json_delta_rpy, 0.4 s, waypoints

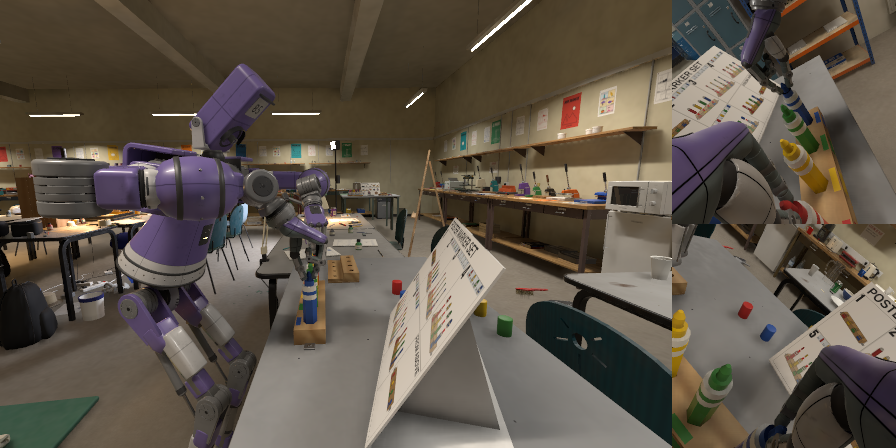R 471 -269 970, 0 0 -100, 88 47 0, 2, tips 15 34 125, 16 57 126, 7 44 66, -10 41 59. L 421 -36 969, 0 -5 -100, -47 88 -4, 1, tips 15 -34 125, 16 -57 126, 7 -44 66, -10 -42 59. Base. Camera 642 -903 1181, -17 97 -15, 99 17 -1

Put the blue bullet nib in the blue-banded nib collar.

{"right": {"position": {"x": 0.1, "y": 0.0, "z": 0.1}, "grip": 0.04, "thumb": {"thumb_x": -0.1, "thumb_y": -1.3, "thumb_z": 0.1}, "index": {"index_x": -0.1, "index_y": 2.2, "index_z": 0.3}, "middle": {"middle_x": -0.1, "middle_y": -0.1, "middle_z": 0.6}, "ring": {"ring_x": 0.0, "ring_y": 0.0, "ring_z": -0.1}}, "left": {"position": {"x": 0.0, "y": 0.1, "z": 0.0}, "grip": 0.04, "thumb": {"thumb_x": -0.1, "thumb_y": 2.3, "thumb_z": 0.4}, "index": {"index_x": -0.1, "index_y": -2.1, "index_z": 0.3}, "middle": {"middle_x": -0.1, "middle_y": 0.1, "middle_z": 0.6}, "ring": {"ring_x": 0.0, "ring_y": 0.0, "ring_z": -0.1}}, "base": {"forward": -0.1, "left": 0.0, "turn_left": 0.0}}
